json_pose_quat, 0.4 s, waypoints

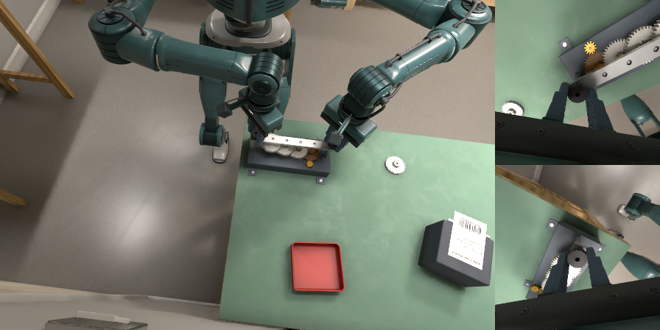R 436 33 111, 1 -1 -100, -81 -59 0, 27. L 451 230 112, 0 0 -100, -73 -68 0, 27. Base. Camera 815 -4 735, -42 3 -91, -4 100 5
{"right": {"position": [0.436, 0.033, 0.111], "rotation": [0.002, 0.891, -0.455, 0.006], "gripper": 0.027}, "left": {"position": [0.451, 0.230, 0.112], "rotation": [0.002, -0.918, 0.398, 0.000], "gripper": 0.027}, "base": [0.000, 0.000, 0.000]}

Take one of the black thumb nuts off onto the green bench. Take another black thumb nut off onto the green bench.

{"right": {"rotation": [0.002, 0.999, -0.047, 0.005], "gripper": 0.023}, "left": {"rotation": [0.000, -0.999, 0.039, -0.003], "gripper": 0.023}}
